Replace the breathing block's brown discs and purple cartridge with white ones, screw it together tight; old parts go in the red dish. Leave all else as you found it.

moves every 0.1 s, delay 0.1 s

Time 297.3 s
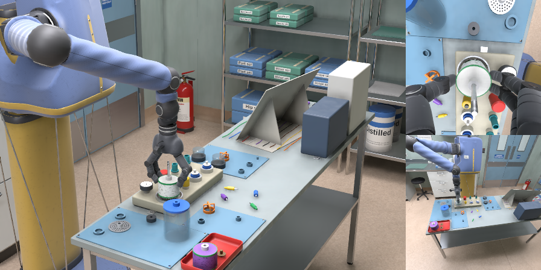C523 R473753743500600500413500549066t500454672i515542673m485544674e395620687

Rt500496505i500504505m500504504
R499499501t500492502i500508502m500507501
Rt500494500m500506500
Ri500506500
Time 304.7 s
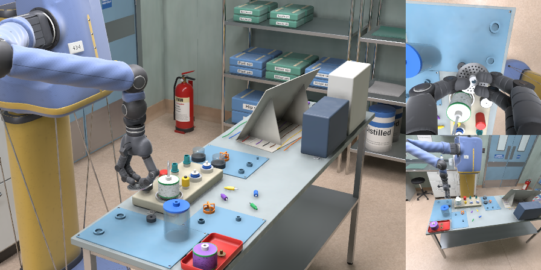C523 R450743723501600499413501550009t500482658i515514660m485512660e358626676

R528463527e533468512
R526471525e532469513
R529481528e536480513
R532489531e541490514
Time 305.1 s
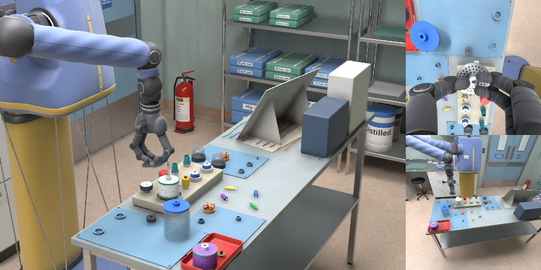C523 R462729734501600499413501550009t500482658i515514660m485512660e372613681

R529500527t500503499i500496498m500498498
R521507520
R509506511m500497498
R502503504
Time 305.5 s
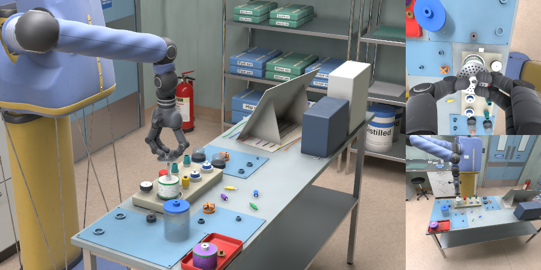C523 R473730744500600499413501550009t500482658i515514660m485512660e387610686

R499500501
hold
hold
hold
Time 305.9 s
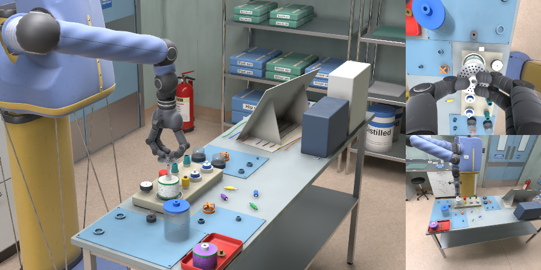C523 R473731744501600499413501550008t500482659i515514660m485512659e388611686

hold
hold
R499500502499499499500
R499502503498500497500
R500503503497500495500
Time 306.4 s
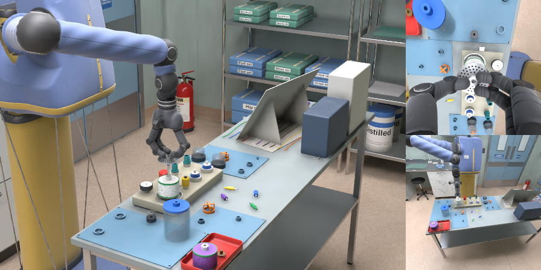C523 R473731744501600499413502550008t500482659i515514660m485512659e388611686

R500503504497500495500
R499504503
R499504502
R500505501
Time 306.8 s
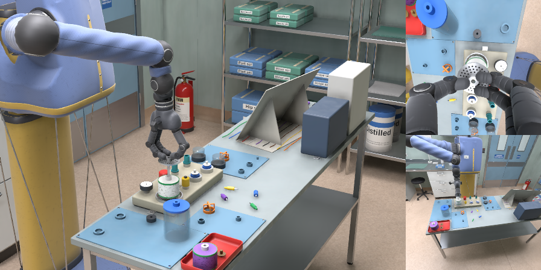C523 R473733744507600495413508549008t500482659i515513660m485512659e388612686

R500499501t500505497m500498499
hold
Ri500496498
R500498502
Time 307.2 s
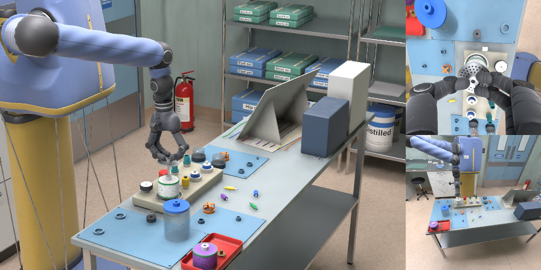C523 R473734744507600496413508549008t500482659i515514660m485512660e387613685

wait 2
R500498502
R500497502t500505497
R500496502
R500496502497500497500
R499498503493500493500
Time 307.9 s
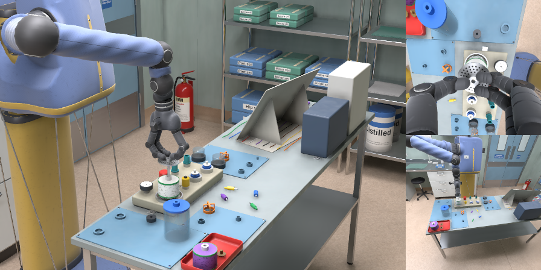C523 R473733744507600496413508549008t500482659i515514660m485512660e387613685

R499500503493500492500
R499502502
R500504501
R500505501
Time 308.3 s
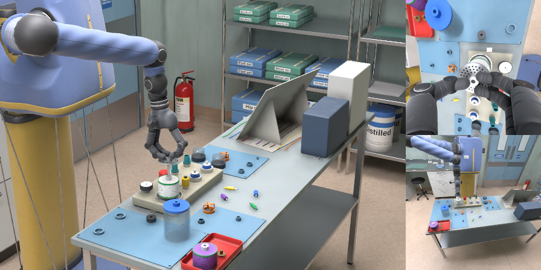C523 R473733744516598488415519548008t500482659i515514659m485512659e387613685

R500498501
hold
hold
hold
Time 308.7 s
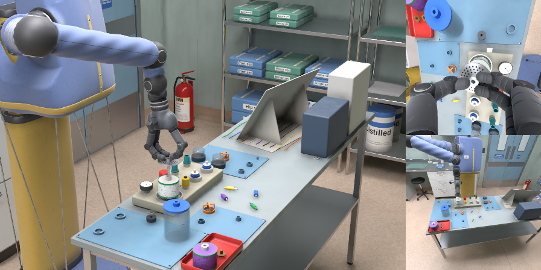C523 R473733744515598488415519548008t500482659i515514660m485513660e387613685

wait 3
R500497502
R500497502499500500500
R500497502497500499500
R500499502496500499500
